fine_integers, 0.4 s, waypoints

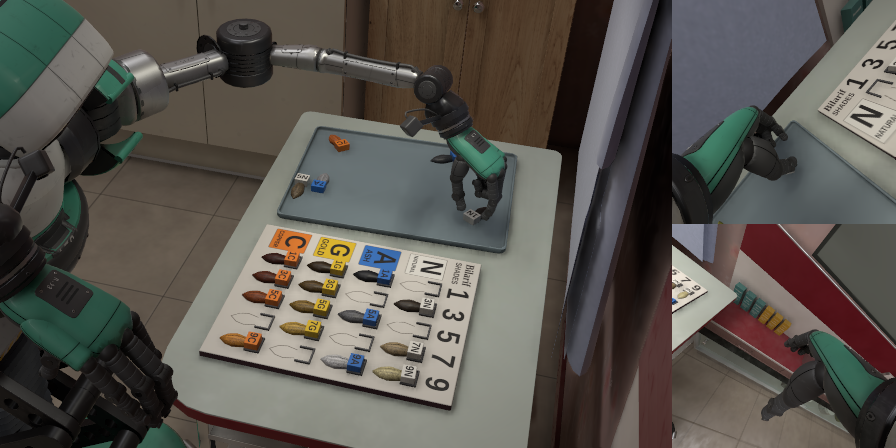R 420 -350 329, 0 0 -100, 100 0 0, 96, tips 15 -12 123, 21 106 124, 4 106 125, -13 107 122, -28 104 102. L 690 386 54, 2 -4 -100, -94 33 -3, 17, tips 15 -24 125, 16 -69 126, 6 -43 74, -10 -40 66, -22 -39 60. Base. Camera 752 -830 950, -19 76 -62, 97 26 2
41959,-35003,32852,-22215,-22211,-6,9600,1496,-1204,12306,2111,10564,12424,395,10633,12532,-1254,10668,12163,-2814,10436,10223,68988,38595,5366,18098,-25569,715,1702,1505,-2440,12466,1561,-6938,12579,648,-4347,7420,-980,-4037,6567,-2160,-3917,5979,0,0,0

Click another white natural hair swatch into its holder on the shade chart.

41979,-35035,32831,-22218,-22206,-7,9600,1492,-1200,12307,2113,10562,12425,393,10631,12533,-1256,10666,12164,-2815,10434,10224,69360,42363,4457,15285,-27629,441,1704,1487,-2424,12466,1556,-6920,12575,642,-4333,7351,-991,-4063,6532,-2072,-3954,5936,4,-3,-2
